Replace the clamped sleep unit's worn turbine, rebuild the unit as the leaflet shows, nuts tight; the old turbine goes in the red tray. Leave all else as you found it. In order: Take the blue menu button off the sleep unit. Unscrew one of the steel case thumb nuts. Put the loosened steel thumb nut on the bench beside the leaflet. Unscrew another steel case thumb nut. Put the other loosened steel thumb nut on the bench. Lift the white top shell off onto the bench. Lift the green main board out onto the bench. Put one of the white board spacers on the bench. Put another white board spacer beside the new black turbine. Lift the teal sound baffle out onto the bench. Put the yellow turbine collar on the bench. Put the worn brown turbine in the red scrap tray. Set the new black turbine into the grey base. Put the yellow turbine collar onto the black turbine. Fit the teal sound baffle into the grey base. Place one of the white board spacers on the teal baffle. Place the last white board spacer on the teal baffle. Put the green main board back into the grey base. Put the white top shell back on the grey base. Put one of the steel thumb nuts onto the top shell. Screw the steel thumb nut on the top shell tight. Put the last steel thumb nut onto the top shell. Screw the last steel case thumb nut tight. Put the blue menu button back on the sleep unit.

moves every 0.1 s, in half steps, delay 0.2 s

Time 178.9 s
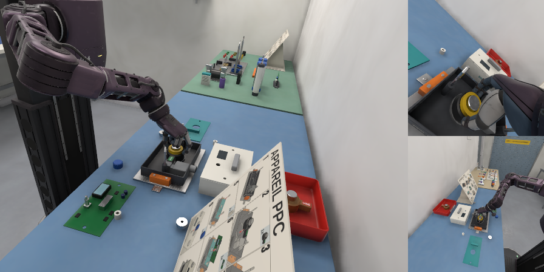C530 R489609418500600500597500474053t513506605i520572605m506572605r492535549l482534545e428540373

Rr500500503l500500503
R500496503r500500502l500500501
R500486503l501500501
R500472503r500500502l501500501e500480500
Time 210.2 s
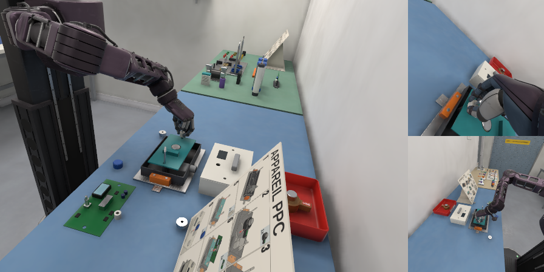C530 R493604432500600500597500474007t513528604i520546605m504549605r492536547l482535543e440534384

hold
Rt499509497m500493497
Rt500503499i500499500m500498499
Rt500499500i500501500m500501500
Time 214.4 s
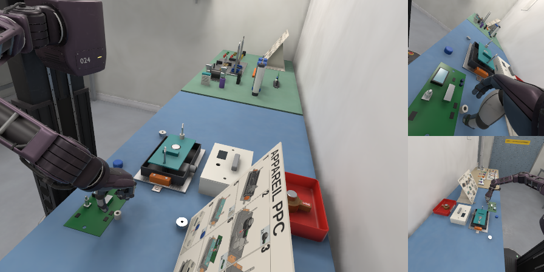C530 R460610357500600500557500582042t513512604i520566605m505567606r492534555l482533550e393541359

hold
hold
R500508503t500505500i500495500m500494499
R500518503
R500526503t500505500i500495500
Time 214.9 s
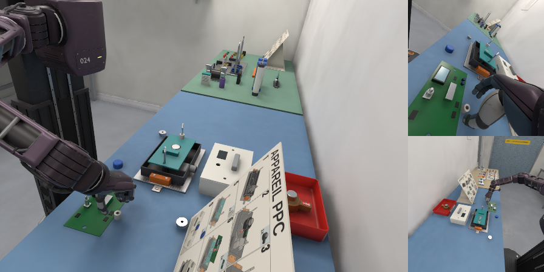C530 R460611357500600500557500582042t513512604i520566605m505566606r492534555l482533550e393541359

R501526504t500504500i500496500m500495500
R501526504t500504500i500496500
R501522502i500496500m500496500
R498514501t500504500i500496500m500496500
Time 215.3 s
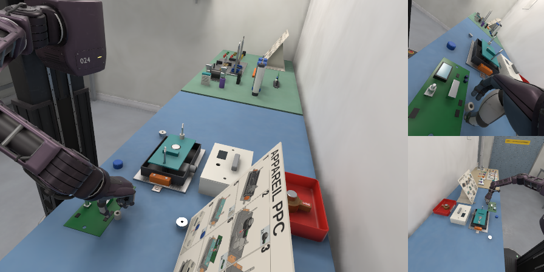C530 R460616357500600500557500582029t513518604i520560605m505559605r492534555l482533550e395544360

R500506503t500504500i500496500m500496500
R500500503t500504500i500496500m500496500
Rt500504500i500496500m500496500
Rt500504500i500496500m500496500
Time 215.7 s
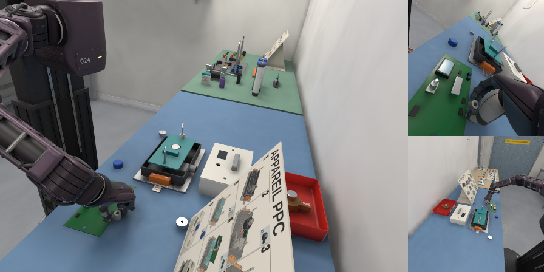C530 R460619357500600500557500582021t513522604i520555605m505555605r492534555l482533550e396545360

Rt500504500i500496500m500496500
Rt499504500i500495500m500495500
Rt499501500i500495500m500497500
Rt499500500i500495500m500501500
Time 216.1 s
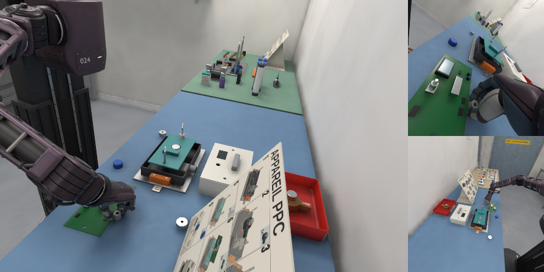C530 R460619357500600500557500582012t513525605i520550605m505551605r492534555l482533550e396545360

R500496503i500495500
R502480506500502500500i500495500
R507462515500508500500t501508498i499498499m500495499
R517444535499526498500t501514496i498496497m500492497r500500498l500500498e473462491
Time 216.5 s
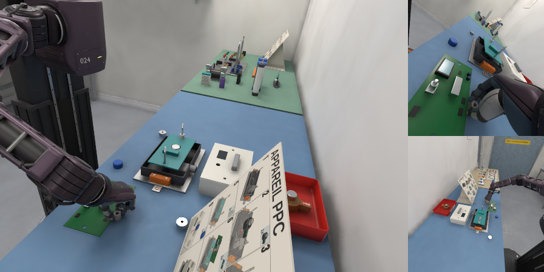C530 R460619357500600500557500582010t512525605i520545606m505551606r492534555l482533550e395545360

R529438553500546500500t501515495i498496497m499491497e468452492
R536436566500560500500r500500498
R540440570500564500500t501514495i499496498m499490495r500500498l500500498
R537446567500562500500t501515495i499495498m500489495r500500498
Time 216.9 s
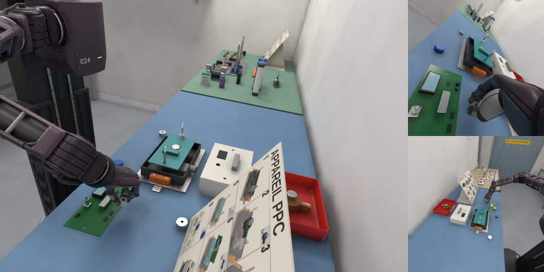C530 R465608364500600500573500568005t513529604i519543604m505550606r492534554l482533548e390536358

R535454564502556499500t501515495m500488494r500500498l501500498
R531458559503552500500r500500498l501501498e521452507
R531460559503552500500t500516494r500500498e522476506
R531462559500554500500e531490507
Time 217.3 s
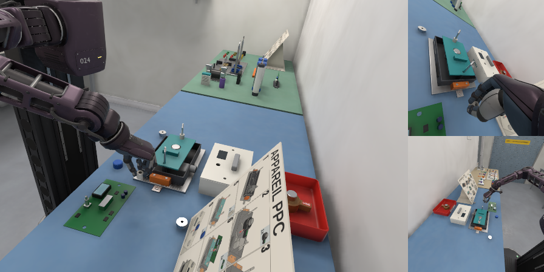C530 R472598377500600499594500533004t513529604i519542604m505550606r492534551l482533546e392525359

R537464563500560500500r500500498l500500498e545494508
R541464565500562500500
R536478556500552497500
R526496543500536497500i499497499r500501498l499501499
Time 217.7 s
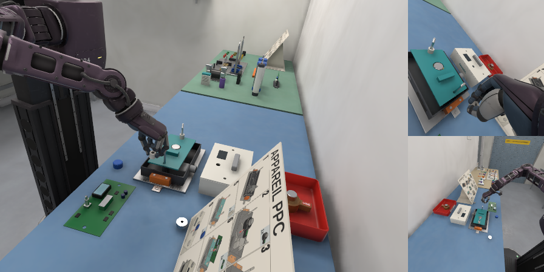C530 R479591389499600500600501496004t513529604i519542604m505550606r492534549l483534544e401523361

R511504524502520499500
R503504510500508500500
hold
Rt499515495m499487494r499501500
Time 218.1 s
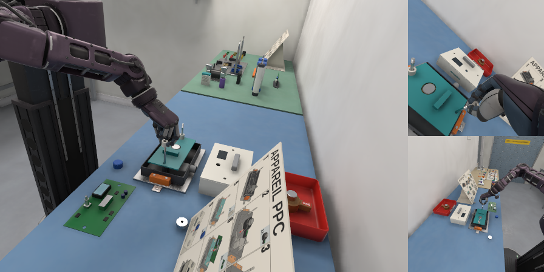C530 R483589396500600500597500474004t513529604i519543604m505550606r492535547l481535543e409524363

hold
R501502504
R502508506
R502512506
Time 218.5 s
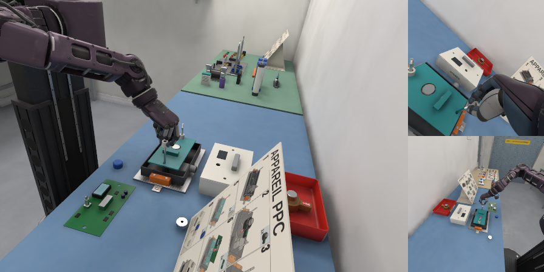C530 R483590396500600500597500474004t513529604i519542604m505550606r491536547l481535543e409524363

R501512504
R500510503
R500510503
R500510503
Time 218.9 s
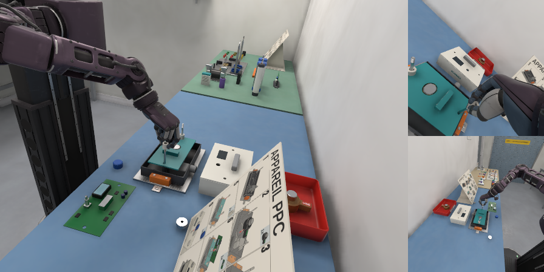C530 R484592396500600500597500474004t513529604i519542604m505550606r491536547l481535543e410525364

hold
Rt498516494i500498499m500487493
hold
hold
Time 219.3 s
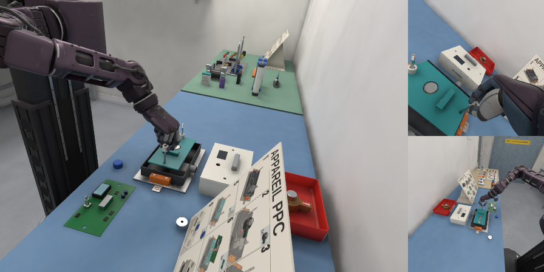C530 R484594396500600500597500474004t513529604i519542604m505550606r491536547l481535543e410526364

R498516501
R500536503
R500548503
R500548503i500499500e508520501
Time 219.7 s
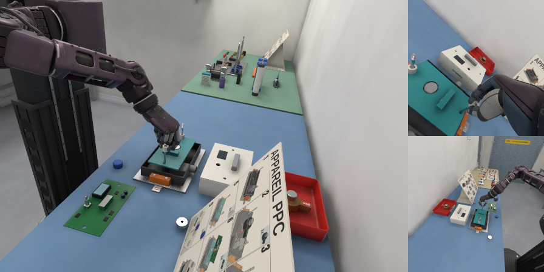C530 R484596396500600500597500474005t512529604i519542604m506550606r491536547l481535543e411528364

R498540501e506516501
R498526501
R500512503
Rt500516494m498485492
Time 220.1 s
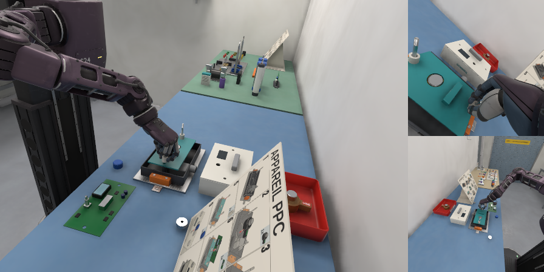C530 R484604396500600500597500474005t511529604i520542604m507550606r491536547l481535543e413532364

hold
R501502502
hold
Rt501517494i500501500m497486493
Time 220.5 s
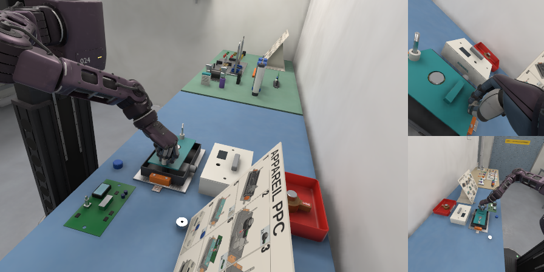C530 R484605396500600500597500474005t511529604i520542604m507550605r491536547l481535543e413533364

hold
hold
hold
Rt500509497m499493497
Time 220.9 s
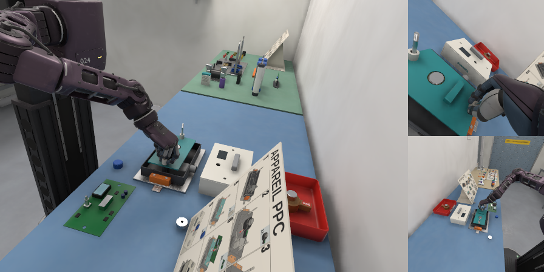C530 R484605396500600500597500474005t512529604i520543604m506550605r491536547l481535543e413533364

Rt499500500m501500500
Rt500498500i500502500m500502500
Rt500496500i500504500m500504500
Rt500490500i501514501m500510500r500500501l500500501
Rt501482499i502526500m499517499r500499504l501498503
Rt501487500i500520501m500513500r500499503l500499503
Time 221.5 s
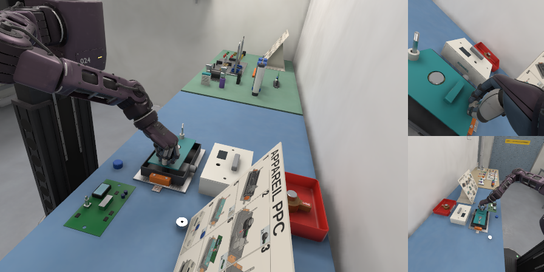C530 R484605396500600500597500474011t511525604i520545604m506553605r491536547l481535543e413533364

Rt501493500i499511500m499508500r500499505l501498505
Rm499501500r500500503
Rr500501503l501499503
Rr500500502
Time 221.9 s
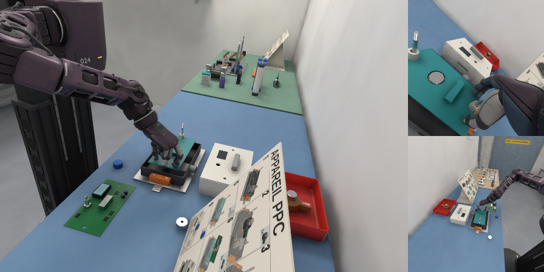C530 R484605396500600500597500474043t512511604i520567605m506567605r491535552l482533547e413533364

Rl500500501
R500492503l500500501
R500480503r500499501
R493472498
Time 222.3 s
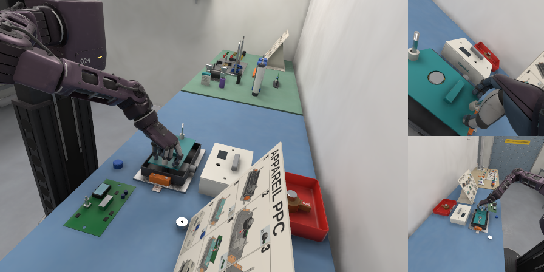C530 R484605396500600500597500474043t513512605i520567605m505567605r491535554l482533549e413532364

R487470490
R470476475
R451488457
R436502441
